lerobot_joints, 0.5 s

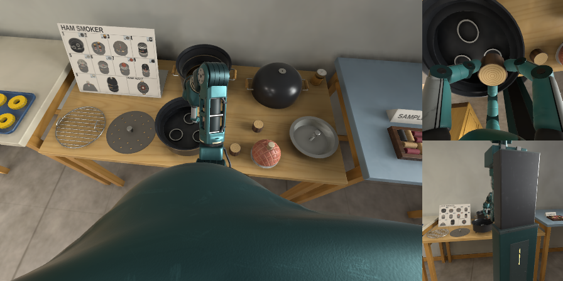R joints 12 25 112 29 -105 149, 509 -40 180, 0 0 -100, -83 -56 0, 42, tips 0 -29 152, 25 15 152, -25 15 152. Torso joints 642. Base. Camera 92 -11 776, 44 -8 -89, -17 -99 0
{"j1.pos": 12.1, "j2.pos": 25.0, "j3.pos": 112.4, "j4.pos": 28.7, "j5.pos": -105.3, "j6.pos": 149.3, "grip.pos": 28, "thumb_x.pos": 0.0, "thumb_y.pos": -29.2, "thumb_z.pos": 151.9, "index_x.pos": 25.3, "index_y.pos": 14.6, "index_z.pos": 151.8, "middle_x.pos": -25.2, "middle_y.pos": 14.6, "middle_z.pos": 151.8, "t1.pos": 641.8, "forward.pos": 0.0, "left.pos": 0.0, "turn_left.pos": 0.0}

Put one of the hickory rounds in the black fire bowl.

{"j1.pos": -2.3, "j2.pos": 23.4, "j3.pos": 112.2, "j4.pos": 26.8, "j5.pos": -102.5, "j6.pos": 151.0, "grip.pos": 18, "thumb_x.pos": 0.0, "thumb_y.pos": -12.8, "thumb_z.pos": 145.4, "index_x.pos": 5.6, "index_y.pos": 3.4, "index_z.pos": 142.4, "middle_x.pos": -5.6, "middle_y.pos": 3.3, "middle_z.pos": 142.4, "t1.pos": 641.8, "forward.pos": 0.0, "left.pos": 0.0, "turn_left.pos": 0.0}
